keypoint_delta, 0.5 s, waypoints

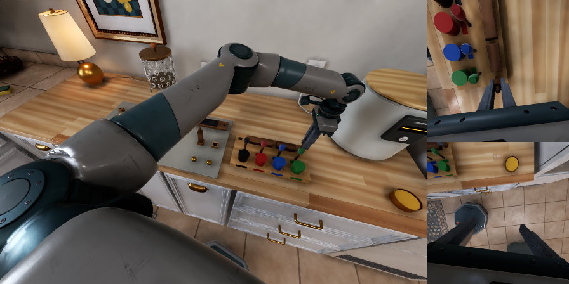R 523 277 -16, 0 100 0, 87 0 -50, 128. L 388 510 416, 0 100 0, 26 0 96, 17. Base. Head 30 50. Camera 1503, 0 77 64, 100 0 0

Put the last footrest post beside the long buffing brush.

R500500500501500501501500501 L501498500504500521493500480 B500500500
